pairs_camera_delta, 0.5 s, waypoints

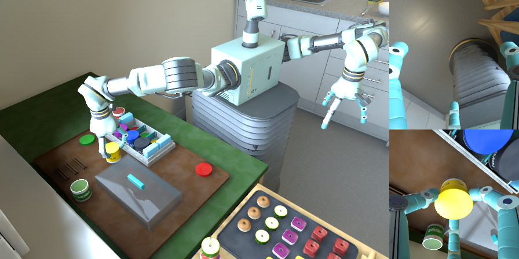R -297 65 1013, 2 77 64, 81 36 -46, 51, tips 0 -33 145, 28 17 145, -30 17 145. L 499 -49 992, 2 77 64, -77 42 -48, 142, tips 0 82 147, 71 -41 147, -71 -41 147. Base. Camera 1547, -2 -77 -63

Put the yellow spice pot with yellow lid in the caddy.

R: position x=+72 y=-70 z=+8 rotation rx=+0.1 ry=+0.0 rz=+0.0 grip=-14 thumb thumb_x=+0 thumb_y=+12 thumb_z=-3 index index_x=-16 index_y=-10 index_z=-5 middle middle_x=+17 middle_y=-10 middle_z=-5 | L: position x=+1 y=+0 z=+0 rotation rx=+0.0 ry=+0.0 rz=+0.0 | base forward=+0 left=+0 turn_left=+0.0
